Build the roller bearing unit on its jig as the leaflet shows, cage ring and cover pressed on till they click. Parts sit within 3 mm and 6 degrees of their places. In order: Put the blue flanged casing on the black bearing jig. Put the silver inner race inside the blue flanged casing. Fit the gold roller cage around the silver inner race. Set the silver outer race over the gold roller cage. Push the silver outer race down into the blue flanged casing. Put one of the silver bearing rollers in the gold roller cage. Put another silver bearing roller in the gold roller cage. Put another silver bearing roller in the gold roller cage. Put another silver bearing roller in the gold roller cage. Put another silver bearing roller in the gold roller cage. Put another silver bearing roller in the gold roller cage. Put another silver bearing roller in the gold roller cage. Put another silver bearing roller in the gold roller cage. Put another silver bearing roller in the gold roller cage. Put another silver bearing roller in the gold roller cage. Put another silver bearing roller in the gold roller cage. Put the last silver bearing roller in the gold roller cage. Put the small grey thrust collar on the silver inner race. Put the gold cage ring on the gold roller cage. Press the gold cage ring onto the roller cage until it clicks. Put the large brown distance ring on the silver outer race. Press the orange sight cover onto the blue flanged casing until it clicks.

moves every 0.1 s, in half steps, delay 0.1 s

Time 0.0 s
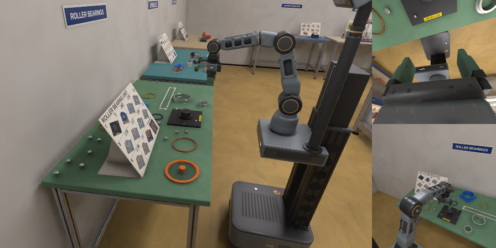C529 R541606568500600501520499598094e620544542

hold
R500496500
R500484500e500484500
R500468500e500466500
R500454500e500456500
R500446500e502456500
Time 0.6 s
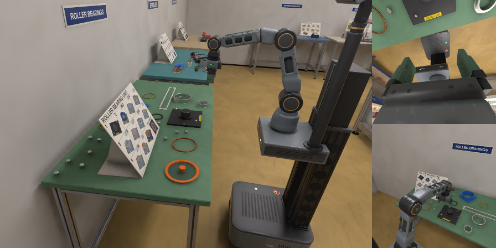C529 R541598568500600501520499598094e620538542

R500448500e502458500
R500456500e500458500
R500462500e500458500
R500460500e500458500
R500460500e500458500
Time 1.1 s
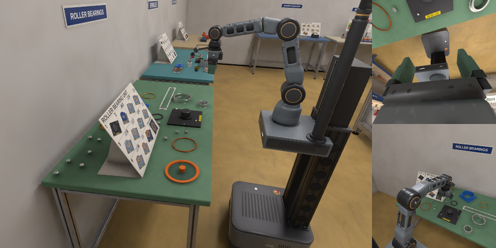C529 R541587568500600501520499598094e621527542

R500458500e500458500
R500460500e500458500
R500468500e498458500
R500482500e498470500
hold
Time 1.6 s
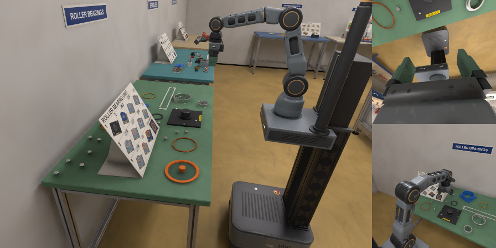C529 R541578568500600501520499598094e620516542

R500500500
R500500500
hold
hold
B506500502
B518500506
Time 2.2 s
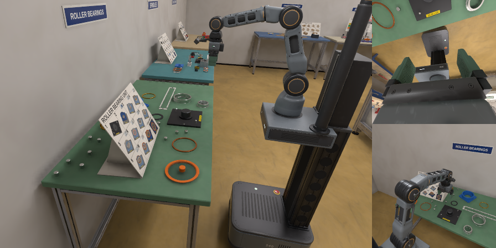C529 R541578568499600501520499598094e619516542

B534500511
B547501515
B555501518
B556501518
B552501515
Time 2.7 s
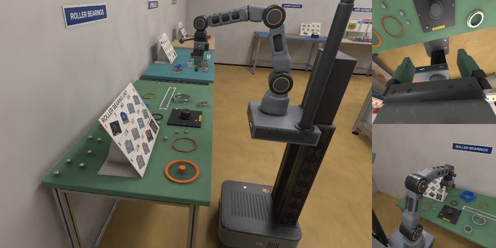C529 R515579566500600501515499599094e596516545

B543501513
B530500509
B515500503
B511500500
B522500499
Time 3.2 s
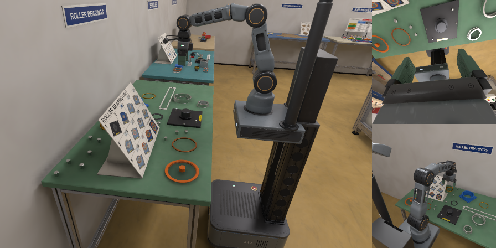C529 R500578564499600501512499599094e581516545

B538500500
B549500499
B554500500
B553500500
B546500500
